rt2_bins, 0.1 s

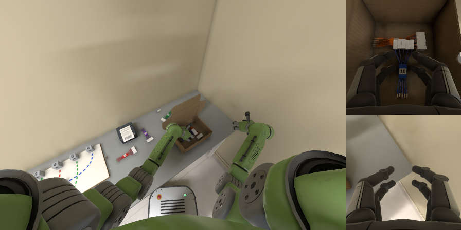R 508 -500 151, 63 -20 -75, -5 -97 22, 37, tips 18 -27 146, 18 27 147, -18 27 147, -18 -27 146. L 508 -160 34, 29 -51 -81, -87 -49 0, 34, tips 18 25 147, 18 -25 146, -18 -25 146, -18 25 146. Base. Head -3 53. Camera 107 -6 833, 60 -3 -80, -6 -100 0

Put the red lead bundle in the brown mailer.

0 128 128 128 128 128 128 180 128 128 128 128 128 128 128 128 128 128 128 128 127 129 133 128 128 128 183 128 130 128 128 126 128 128 126 128 128 130 128 128 128 128 128 128
